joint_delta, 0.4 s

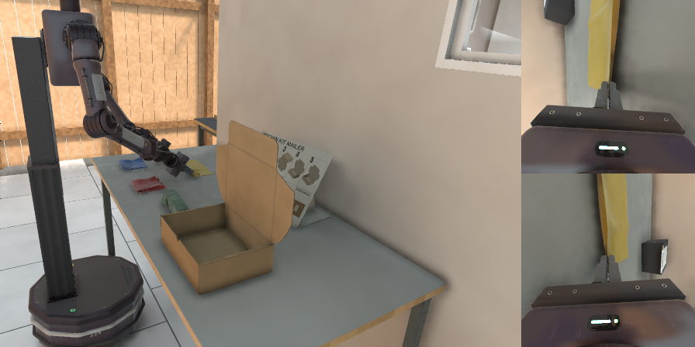R joints 2 23 -46 75 10 -13 -51, 502 -94 824, 75 29 -60, 62 3 78, 2. L joints 21 33 -84 76 29 -23 -22, 492 112 823, 77 -21 -60, -62 -3 -79, 3. Torso joints 919. Base. Camera -35 -1739 1461, 46 82 -34, 88 -47 6

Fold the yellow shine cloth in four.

R496504500511501494500520 L501507501513498494498519 B500500500
